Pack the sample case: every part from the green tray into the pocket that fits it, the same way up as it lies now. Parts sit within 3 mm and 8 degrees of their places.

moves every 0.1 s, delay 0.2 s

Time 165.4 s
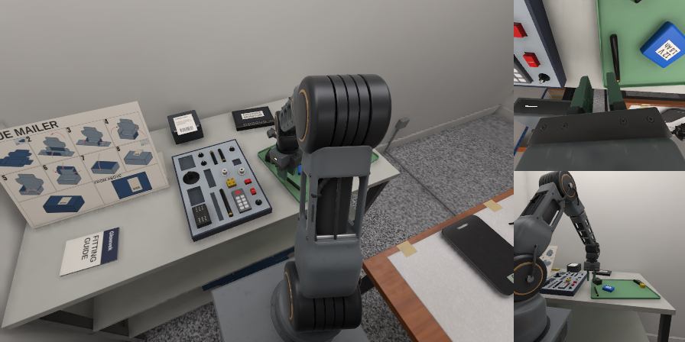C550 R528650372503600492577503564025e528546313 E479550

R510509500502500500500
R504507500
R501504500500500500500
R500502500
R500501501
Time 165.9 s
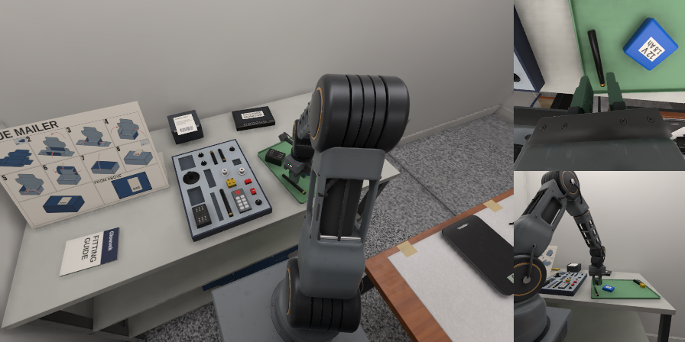C550 R535655372500600500575500566025e532545312 E479550

hold
R500500500
hold
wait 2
R497505502
R495512505
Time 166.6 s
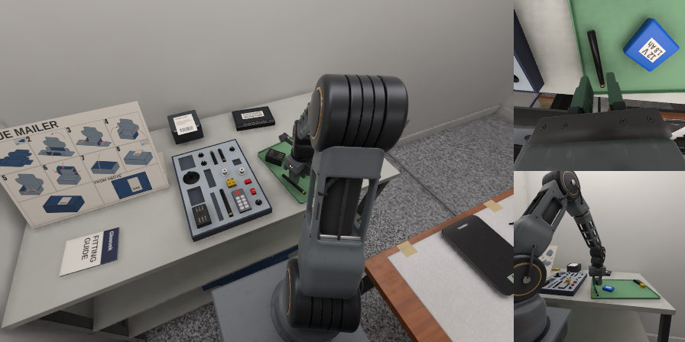C550 R535655372500600500575500566025e532546312 E479550

R497520504
R499524501
R500519500
R500512500
R500506500
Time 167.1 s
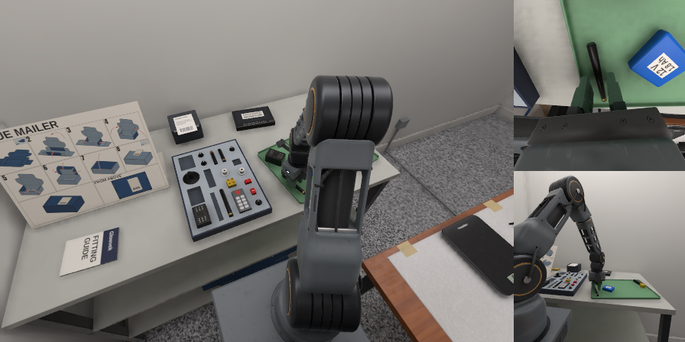C550 R534664373500600500575500567025e532549318 E479550

hold
hold
hold
R500499500500500500475
hold
R500500500
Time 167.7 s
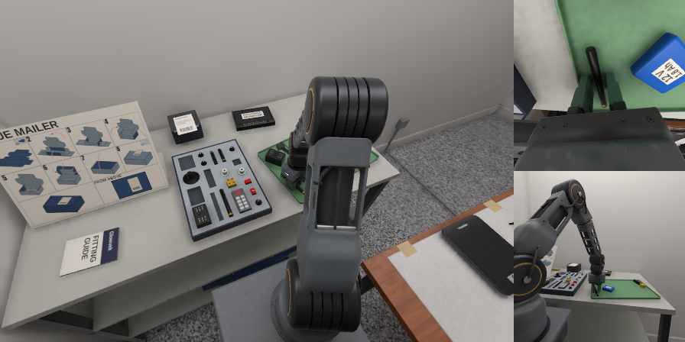C550 R534667374500600500575500566025e532551321 E479550

hold
hold
hold
hold
hold
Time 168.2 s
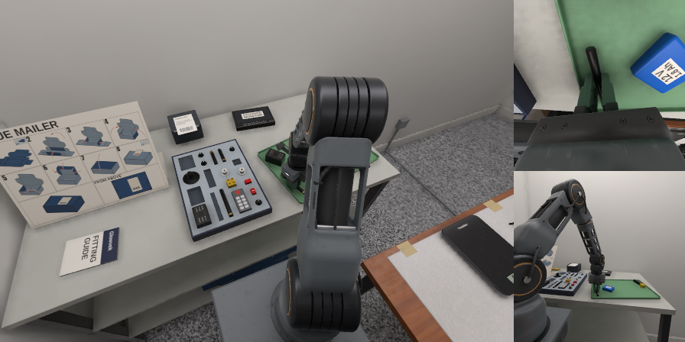C550 R534666374500600500575500566011e532551320 E479550

hold
R500499500
R500494500
R500487500
R495478498500501500500
R486468494
R474468489499503500500
R461479485499505500500
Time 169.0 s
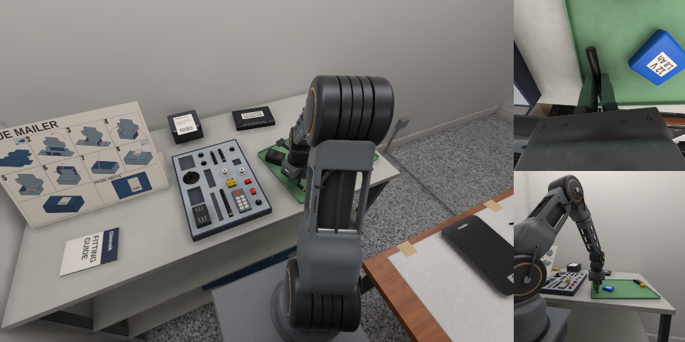C550 R533661373500600500575500566010e531548316 E479550

R453490482500506500500
R451497481500507500500
R450500480500509501500
R450501481500509501500
R449500480499508501500
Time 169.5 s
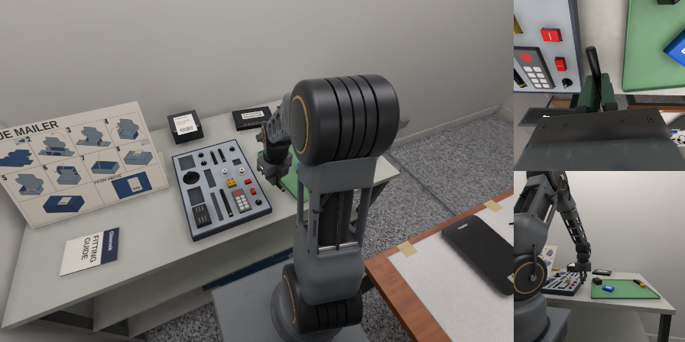C550 R512650365501600500581499558010e524542305 E479550

R449500480499508501500
R450502481500508501500
R452504481500507501500
R458508484500505500500
R468512488
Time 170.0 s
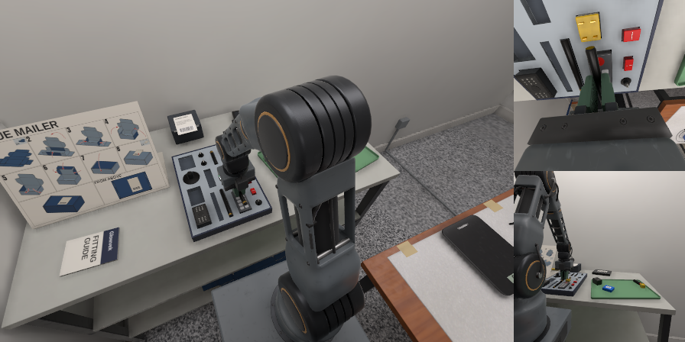C550 R484651353501600500590500544010e515542301 E479550

R480514493500501501500
R490512497
R496508499
R499505499
R500503500
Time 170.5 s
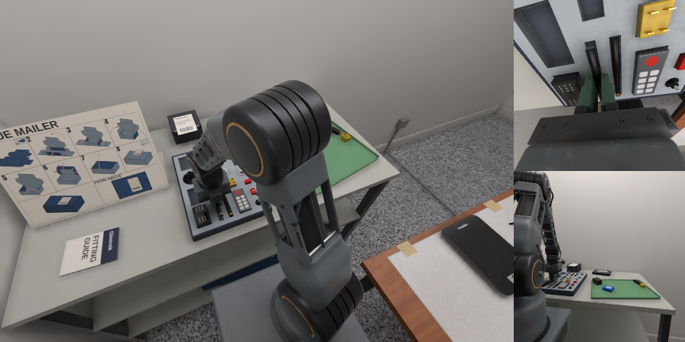C550 R470656347500600500592500540010e507545303 E479550

hold
hold
R500500500
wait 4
R501503500
R501506500
R500506500
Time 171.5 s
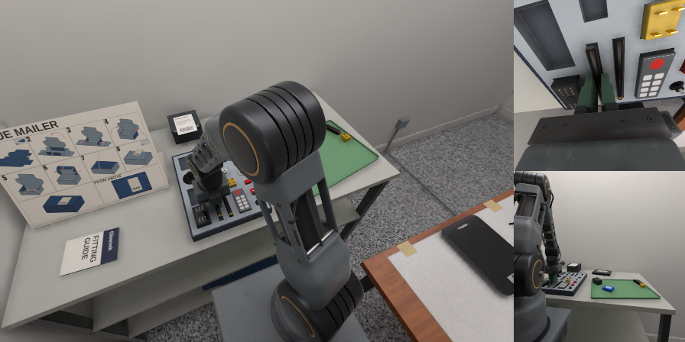C550 R469658347500600500592500540010e506546304 E479550

R500505500
hold
hold
hold
R500500500500500500510
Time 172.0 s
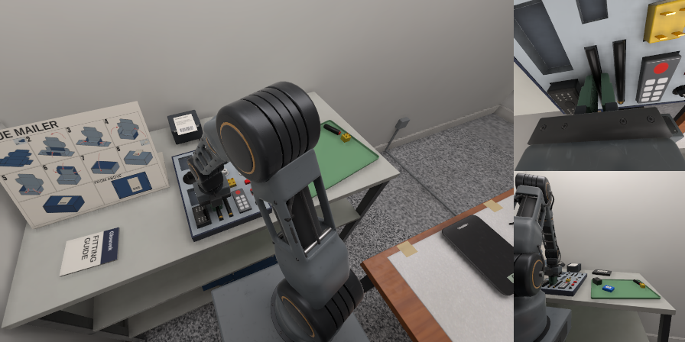C550 R469661347500600500592500540010e505547305 E479550

R500500500500500500508
hold
hold
hold
hold
R500496500
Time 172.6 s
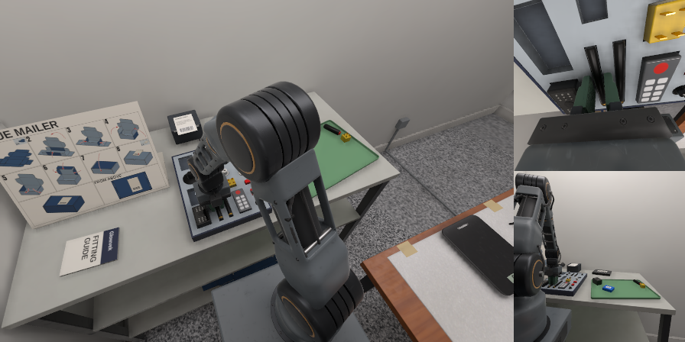C550 R469661347500600500592500540018e505547305 E479550

R500491500
R500488500
R500488500
R500491500
hold
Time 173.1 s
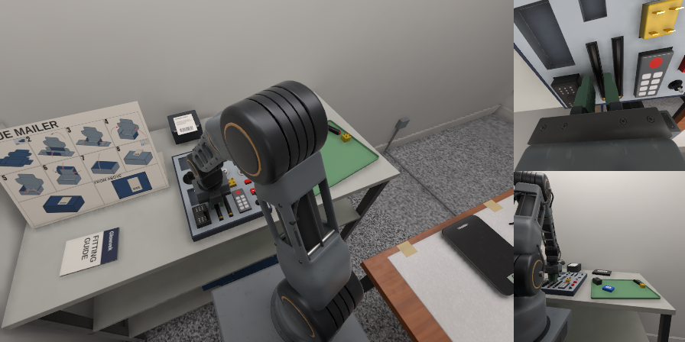C550 R469657347500600500592500540018e507545303 E479550

hold
R500500500
hold
R502497502500500500539
R505493506
R512492514500497500500
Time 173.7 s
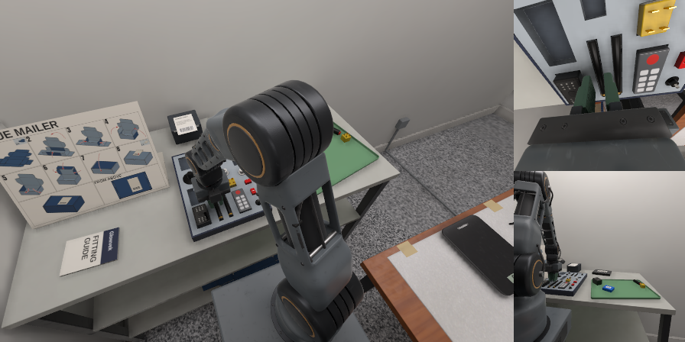C550 R469655347500600500592500540018e508545302 E479550

R522493524499493500500
R530495533499490500500
R534498537500487500500
R534500537501484500500
R534500537501483499500
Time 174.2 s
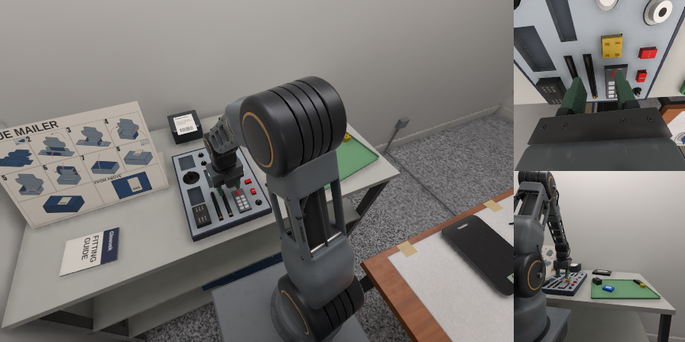C550 R480651360500600499586501551051e512545305 E479550

R535500538500482499500
R535500538500482500500
R534500538500483500500
R534500539501483499500
R533501537501485499500
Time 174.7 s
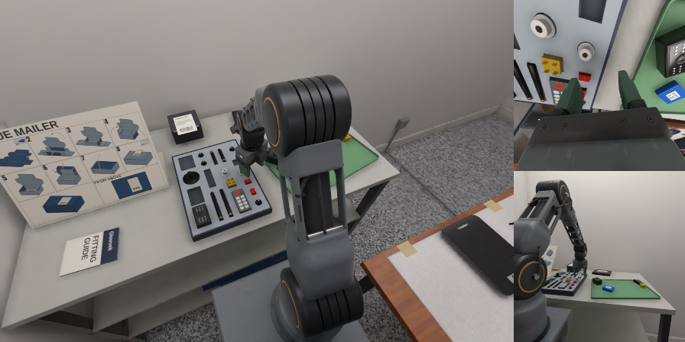C550 R499651381499600499565501576057e518549316 E479550

R532502535500488500500
R527504530500491500500
R520506523501494500500
R513506514
R507506508
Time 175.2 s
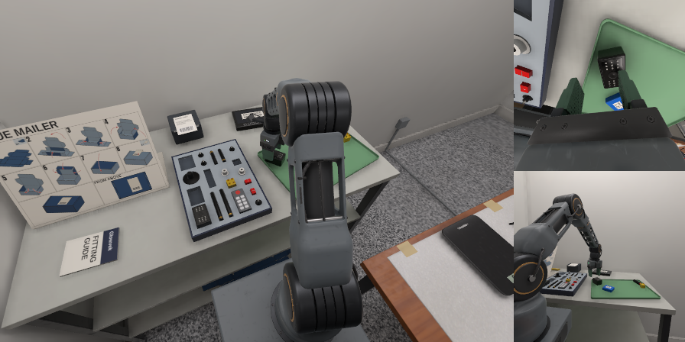C550 R516652400499600499545501589057e524557328 E479550

R503505504
R501504502
hold
R500501500
hold
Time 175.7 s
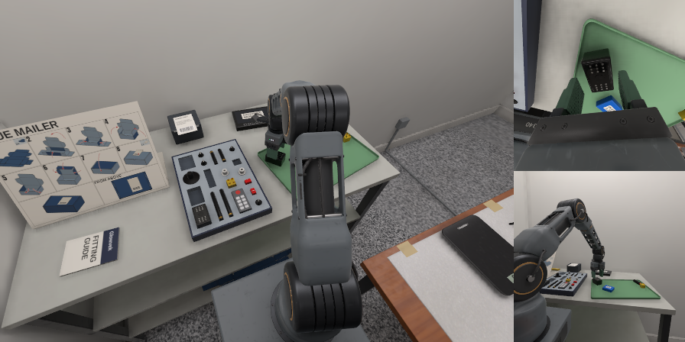C550 R519655403499600500544500590057e525560332 E479550

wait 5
R500507500
R500515500
R500516500
R500512499
R500507500500499500500
